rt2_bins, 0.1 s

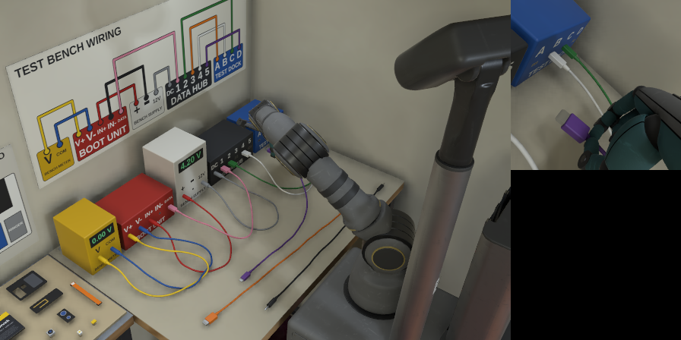R 497 -236 56, 7 2 -100, -4 -100 -2, 0, tips 15 33 91, 16 43 92, 6 38 53. Base. Camera -225 847 995, 47 -64 -61, -80 -60 2

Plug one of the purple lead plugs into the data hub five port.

0 137 128 124 125 128 126 255 128 128 128 128 128 128 128 128 128 128 128 128
